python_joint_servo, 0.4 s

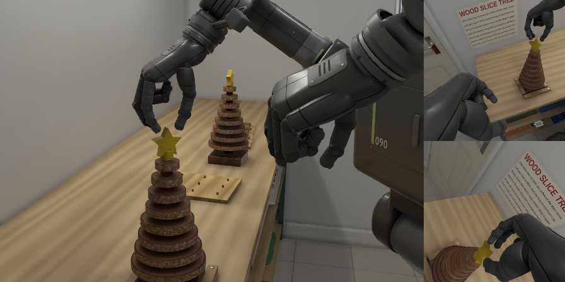R joints 132 31 -106 108 87 -75 77, 478 -78 244, 0 -1 -100, 100 1 0, 24, tips 15 27 124, 23 66 125, 6 66 125, -10 40 66, -21 39 59. L joints 88 70 -49 115 109 -80 31, 389 224 273, -18 -36 -91, -89 45 0, 20, tips 15 -22 124, 15 -71 126, 7 -43 74, -10 -40 66, -22 -39 60. Torso joints 266. Base. Camera 637 672 432, -29 -92 -27, -95 30 1
right.servo_j([2.311, 0.535, -1.853, 1.886, 1.510, -1.310, 1.340])
right.gripper.move(0.024)
right.move_thumb(0.015, 0.027, 0.124)
right.move_index(0.023, 0.066, 0.125)
right.move_middle(0.006, 0.066, 0.125)
right.move_ring(-0.010, 0.040, 0.066)
right.move_little(-0.021, 0.039, 0.059)
left.servo_j([1.543, 1.225, -0.859, 2.000, 1.911, -1.400, 0.537])
left.gripper.move(0.020)
left.move_thumb(0.015, -0.022, 0.124)
left.move_index(0.015, -0.071, 0.126)
left.move_middle(0.007, -0.043, 0.074)
left.move_ring(-0.010, -0.040, 0.066)
left.move_little(-0.022, -0.039, 0.060)
torso.move(0.266)
base.move(0.000, 0.000, 0.000)

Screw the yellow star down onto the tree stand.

right.servo_j([2.103, 0.706, -1.654, 1.785, 1.781, -1.096, 0.306])
right.move_thumb(0.015, 0.028, 0.124)
right.move_ring(-0.010, 0.040, 0.065)
right.move_little(-0.021, 0.039, 0.060)
left.servo_j([1.547, 1.224, -0.858, 1.998, 1.913, -1.404, 0.538])
torso.move(0.264)
